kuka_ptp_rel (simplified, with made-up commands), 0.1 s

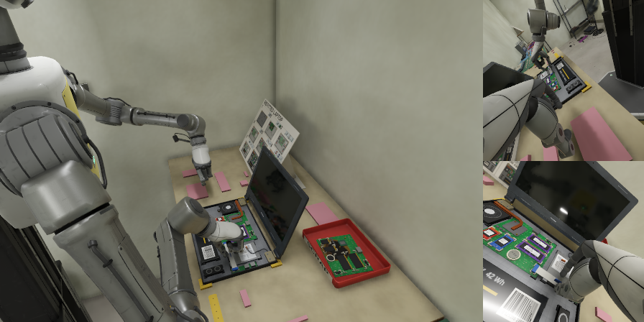R joints 12 34 -71 121 -16 -90 89, 410 -127 884, 0 0 -100, 98 -22 0, 6, tips 16 35 134, 17 68 135, 7 47 76, -11 45 68. L joints 24 54 -43 110 87 -68 -62, 474 233 922, 0 0 -100, 22 98 0, 29, tips 15 -19 122, 16 -82 123, 7 -47 80, -11 -43 71. Torso joints 908. Base. Camera 153 -720 1602, 40 75 -52, 86 -50 -6

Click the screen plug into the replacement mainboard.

R: PTP_REL {A1 0.28, A2 0.36, A3 0.48, A4 0.50, A5 0.15, A6 -0.14, A7 -0.32}
R: GRIP(4.7)
R: SET_ring({ring_x 0.0, ring_y -1.2, ring_z 1.5})
L: GRIP(29.7)
